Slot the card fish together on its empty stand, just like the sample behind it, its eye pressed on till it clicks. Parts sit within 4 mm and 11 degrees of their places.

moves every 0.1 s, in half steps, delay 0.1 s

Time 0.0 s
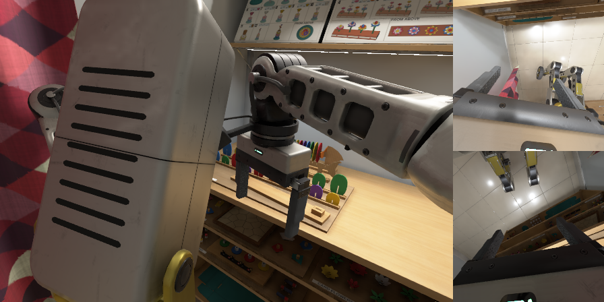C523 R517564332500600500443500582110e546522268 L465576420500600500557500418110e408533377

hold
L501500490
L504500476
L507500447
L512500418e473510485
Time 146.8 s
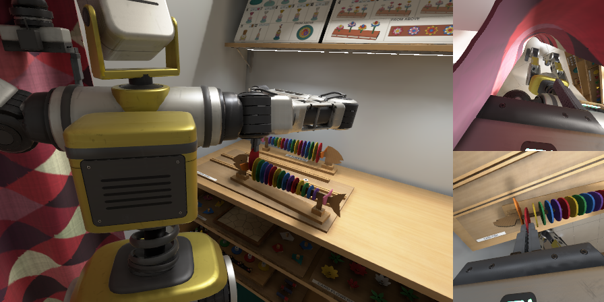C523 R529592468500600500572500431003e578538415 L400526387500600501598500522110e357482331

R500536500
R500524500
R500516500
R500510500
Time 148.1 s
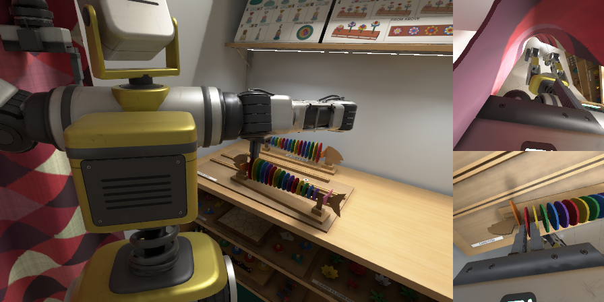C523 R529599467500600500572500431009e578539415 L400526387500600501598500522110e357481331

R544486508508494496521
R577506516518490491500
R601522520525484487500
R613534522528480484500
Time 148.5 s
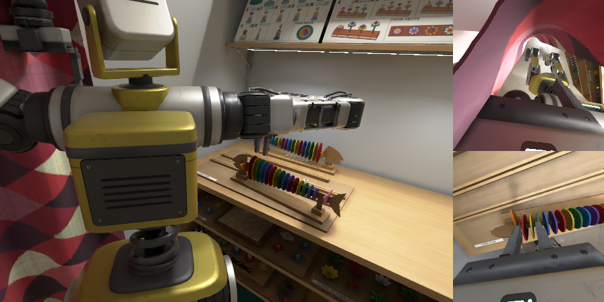C523 R536593469502600505574502433029e581536409 L400526387500600501598500522110e357481331

R616540525533478481500
R616546525535478478500
R616550525533478475500
R614554524531480476500
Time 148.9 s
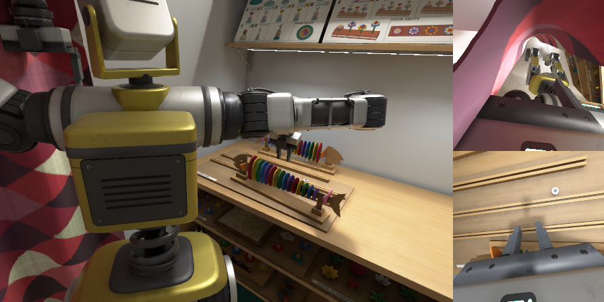C523 R564603475514594531585505447030e586532395 L400526387500600501598500522110e356481331

R609556521526484479500
R584558514519490485500
R556556510511494491500
R525540506
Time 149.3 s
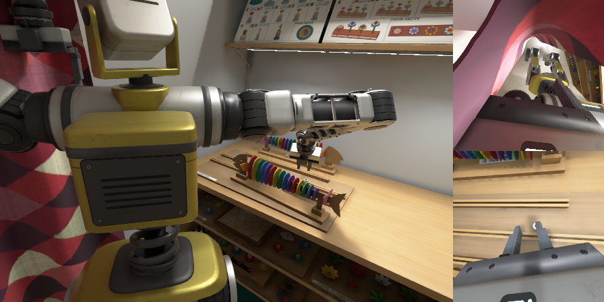C523 R586615479522583550591500459030e587531391 L400526387500600501598500522110e356481331

R508524502
R500512500502500501500
R500508500
hold
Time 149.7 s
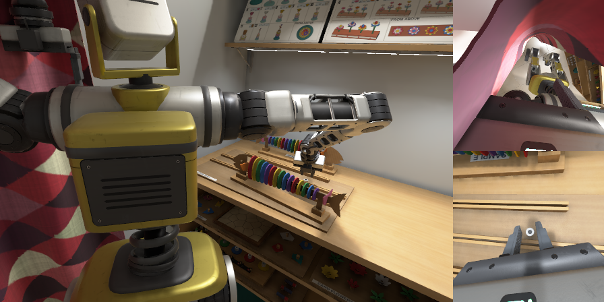C523 R590621480523582553592500460030e587533394 L400526387500600501598500522110e356481331

hold
hold
R499508502
R497516501
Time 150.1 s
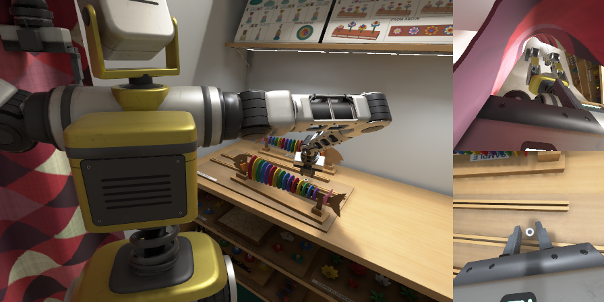C523 R590621480523582553592500460030e587533394 L400526387500600501598500522110e357481331

R497522501
R500520500
R502516501
R500510500
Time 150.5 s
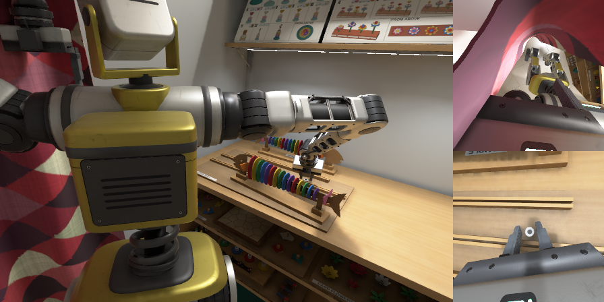C523 R590626480523582553592500460030e586535396 L400526387500600501598500522110e357481331

R500506500
hold
R500500500
R500498500500500500470
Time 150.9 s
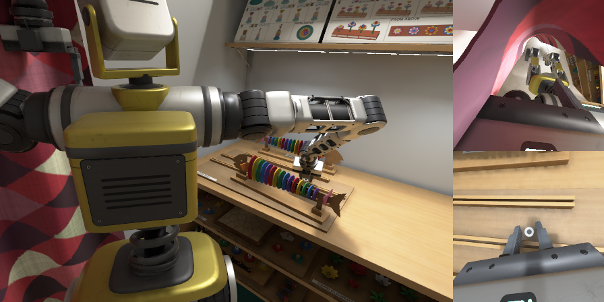C523 R590627480523582553592500460030e586535397 L400526387500600501598500522110e357481331

R500500500
hold
hold
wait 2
R500474500
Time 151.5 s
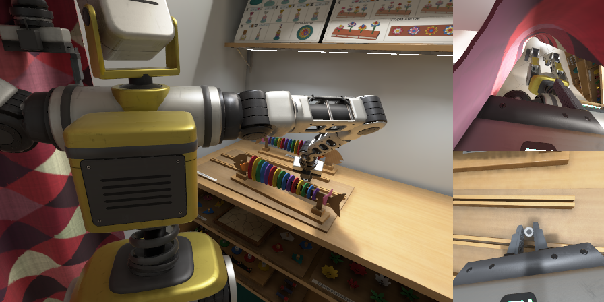C523 R589627480523582553592500460019e586535397 L400526387500600501598500522110e357481331

R498448499499498497500
R490438499499490491500
R475440498495480484500
R453442495490462467500
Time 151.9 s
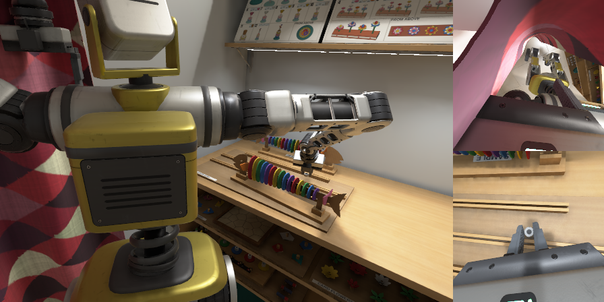C523 R589620480523582553592498462019e587532393 L400526387500600501598500522110e357481331

R433442493486448453500
R415442491482440446500
R404444490479436443500
R398450490477436440500
